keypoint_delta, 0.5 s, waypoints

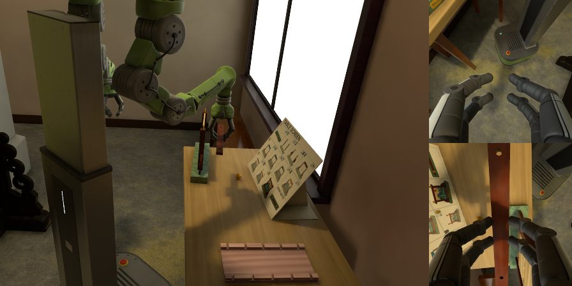R 75 599 1322, 1 100 0, -100 1 3, 21, tips 18 -18 146, 18 19 147, -18 19 146, -18 -18 146. L -470 684 1696, 26 85 -45, -87 1 -49, 24, tips 19 20 146, 18 -20 147, -18 -20 146, -18 20 147. Base. Camera 842, 4 43 90, 100 -8 0

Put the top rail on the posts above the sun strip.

R432439577483501501513500500t500517493i500474488m500475489r500523490 L500500500496500498504500502t500499500i500500500m500500500r500500500 B500500500
